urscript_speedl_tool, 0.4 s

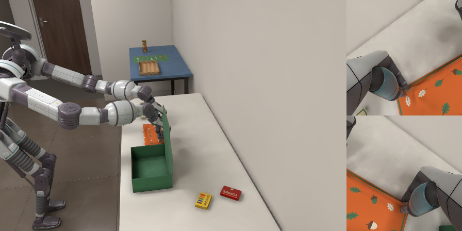R -104 1013 1591, -13 99 -2, 98 13 14, 0, tips 18 50 154, 26 64 155, 8 54 85. L -133 1014 1800, -14 99 -3, -98 -15 -14, 0, tips 11 -54 152, 26 -59 153, 9 -55 85. Base. Camera 1041, -1 47 88, 100 3 0

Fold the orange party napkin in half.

speedl(in_tool([0.002, 0.032, -0.100, -0.29, 0.01, 0.00]), a=5) # right
rq_move(234) # right
set_thumb([0.005, -0.045, -0.003]) # right
set_index([-0.008, 0.053, -0.001]) # right
set_middle([0.000, 0.002, 0.003]) # right
speedl(in_tool([-0.040, -0.031, -0.099, 0.29, 0.01, 0.00]), a=5) # left
rq_move(238) # left
set_thumb([0.016, 0.050, -0.002]) # left
set_index([-0.005, -0.047, -0.003]) # left
set_middle([0.000, 0.000, 0.006]) # left
set_base([0.000, 0.000, 0.000])
